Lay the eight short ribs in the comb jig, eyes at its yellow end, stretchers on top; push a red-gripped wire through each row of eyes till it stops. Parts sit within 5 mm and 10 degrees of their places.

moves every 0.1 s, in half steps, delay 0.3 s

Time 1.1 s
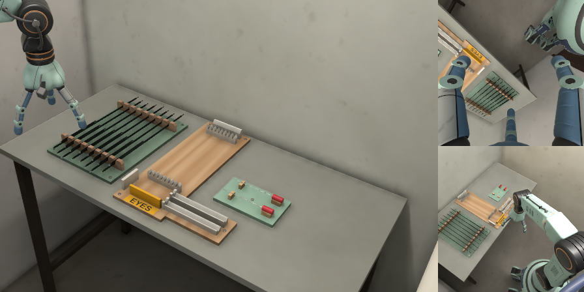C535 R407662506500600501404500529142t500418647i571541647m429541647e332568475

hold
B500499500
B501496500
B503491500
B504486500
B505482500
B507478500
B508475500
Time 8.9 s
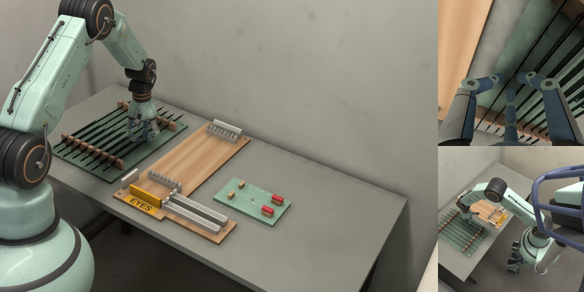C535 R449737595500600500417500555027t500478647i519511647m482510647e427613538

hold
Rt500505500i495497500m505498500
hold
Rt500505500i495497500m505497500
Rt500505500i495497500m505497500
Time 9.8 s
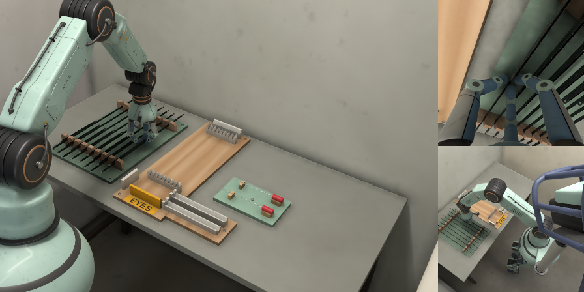C535 R449738595500600500417500555012t500486647i512507647m488507647e427613538

Rt500499499i494497499m501499499
Rt500505498i496497497m504497497
Rt500512495i491493493m510493493
Rt500517492i485490488m517489488
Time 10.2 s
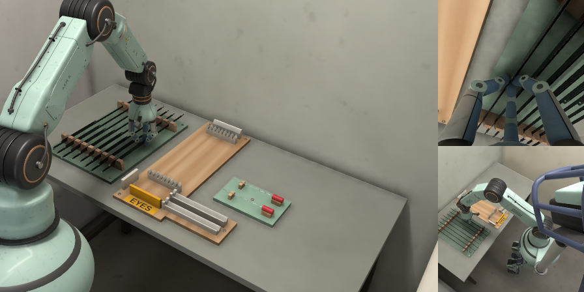C535 R449738595500600500417500555005t500487647i508505647m492505647e427613538

R500498500t500517491i484489488m518488487
R500490500m517489488
R500478500
R503460499i485488489m516488489
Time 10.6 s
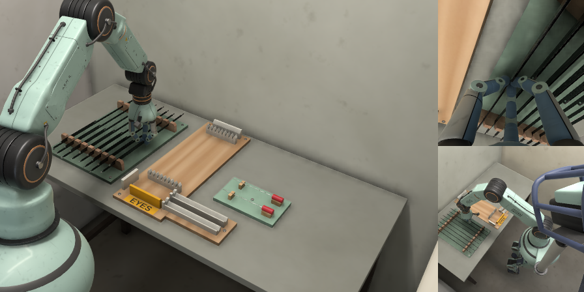C535 R449738595500600500417500555001t500490646i506504646m494504646e427613538

R510448495
R527454485
R547470473i483489487m517489487
R565486461
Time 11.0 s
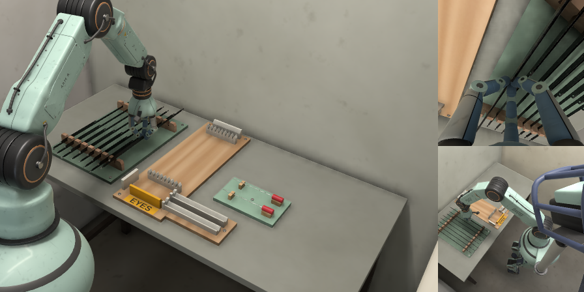C535 R449732595500600500417500555000t500490646i506504646m494504646e426610537

R578496453
R584502451
R586502450i483489488
R586502450
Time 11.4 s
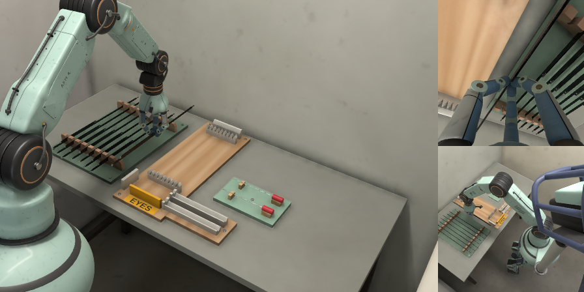C535 R461726588500600500417499555000t500490646i506504646m495504646e430605531

R584500451
R582500450
R578502453
R564510463
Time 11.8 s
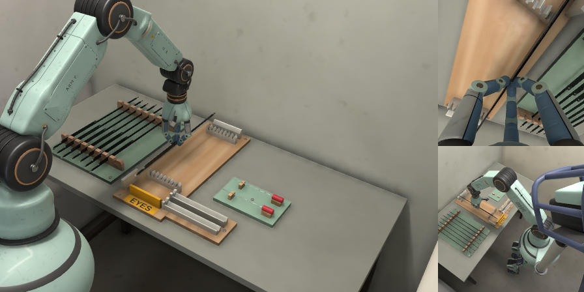C535 R480726577499600500417499555000t500490646i506504646m495504646e439605526

R547516473
R526520484
R509520493
R501514498
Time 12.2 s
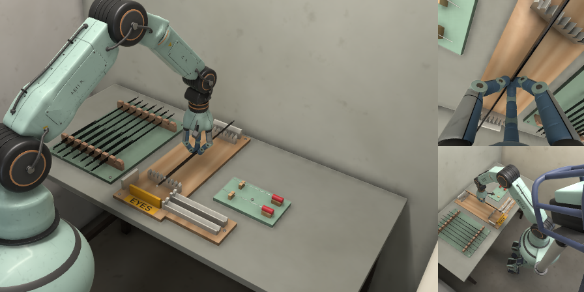C535 R495728568499600500417499555000t500490646i506504646m495504646e448607522

hold
hold
hold
R500504500500502500500
